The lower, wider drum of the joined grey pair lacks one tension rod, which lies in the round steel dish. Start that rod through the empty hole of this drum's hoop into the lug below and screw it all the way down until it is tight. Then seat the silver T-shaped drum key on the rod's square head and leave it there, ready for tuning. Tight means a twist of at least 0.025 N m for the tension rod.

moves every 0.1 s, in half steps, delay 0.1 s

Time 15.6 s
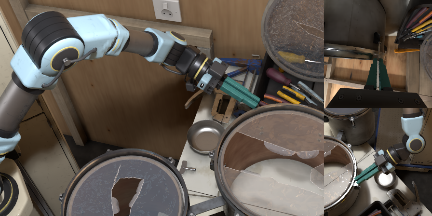C552 R524772454577540450554501584005e422689441

R500500500501510498500
hold
hold
R500500500500500500510
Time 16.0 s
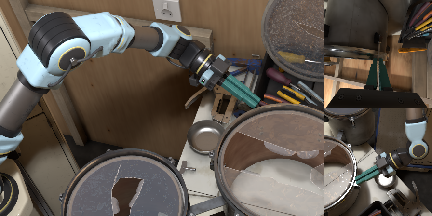C552 R524772454574540445559500580005e423691442

R500500500500500500508
hold
hold
hold
hold
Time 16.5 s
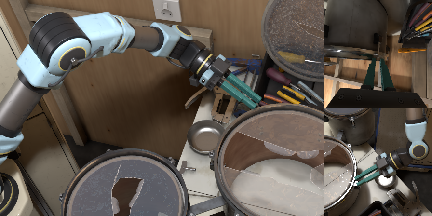C552 R524772455574540445559500580013e423691442

R498498499
R497496500
R492494504
R483490510
R475486517503500500511
R472482521511504496500
